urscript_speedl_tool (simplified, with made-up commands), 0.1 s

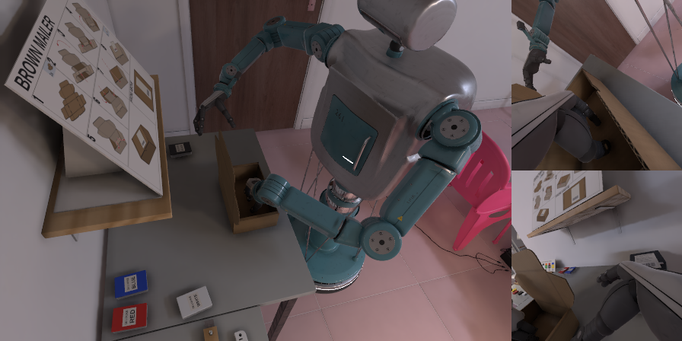R -75 678 813, 33 50 -80, -92 0 -38, 96, tips 15 -12 123, 21 104 125, 4 106 126. L 55 805 592, -16 99 -4, 29 1 -96, 17, tips 14 -25 123, 16 -69 124, 6 -44 73. Base. Camera 822, 6 73 68, 100 -9 0

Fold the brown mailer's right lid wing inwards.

right: speedl(in_tool([0.001, 0.030, 0.022, 0.00, 0.00, 0.00]), a=5)
right: rq_move(45)
right: set_thumb([0.000, 0.060, 0.000])
right: set_index([0.000, -0.050, 0.000])
right: set_middle([0.000, -0.060, 0.000])
left: speedl(in_tool([0.000, 0.000, 0.000, 0.00, 0.00, 0.00]), a=5)
left: rq_move(192)
left: set_thumb([0.000, 0.000, 0.000])
left: set_index([0.000, 0.000, 0.000])
left: set_middle([0.000, 0.000, 0.000])
set_base([0.000, 0.000, 0.00])
